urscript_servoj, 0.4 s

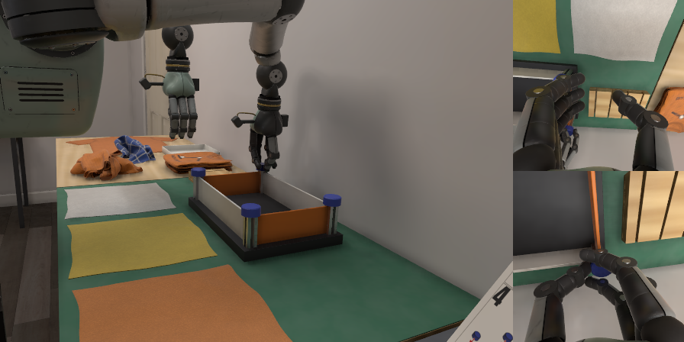R joints 101 -7 -108 69 -69 18 78, 551 125 102, 1 12 -99, 0 99 12, 27, tips 0 -18 142, 23 -15 138, 0 27 151, -23 -15 138. L joints 118 52 -100 144 -83 19 92, 345 215 185, 0 0 -100, 0 100 0, 39, tips 0 29 145, 23 -27 147, 0 -28 147, -23 -27 146. Torso joints 655. Base. Camera 65 -795 330, 44 87 -23, 90 -44 4
servoj([1.7631, -0.1298, -1.8823, 1.1964, -1.2002, 0.3071, 1.3700]) # right
rq_move(200) # right
set_thumb([0.000, -0.018, 0.142]) # right
set_index([0.023, -0.015, 0.138]) # right
set_middle([0.000, 0.027, 0.151]) # right
set_ring([-0.023, -0.015, 0.138]) # right
servoj([2.0535, 0.9124, -1.7523, 2.5186, -1.4563, 0.3328, 1.6021]) # left
rq_move(175) # left
set_thumb([0.000, 0.029, 0.145]) # left
set_index([0.023, -0.027, 0.147]) # left
set_middle([0.000, -0.028, 0.147]) # left
set_ring([-0.023, -0.027, 0.146]) # left
set_torso([0.655])
set_base([0.000, 0.000, 0.0000])

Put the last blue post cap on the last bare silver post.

servoj([1.7627, -0.1388, -1.8894, 1.1871, -1.2082, 0.3103, 1.3670]) # right
rq_move(225) # right
set_thumb([0.000, -0.019, 0.142]) # right
set_middle([0.000, 0.026, 0.151]) # right
rq_move(174) # left
set_thumb([0.000, 0.030, 0.145]) # left
set_index([0.023, -0.028, 0.147]) # left
set_base([0.000, 0.000, 0.0004])
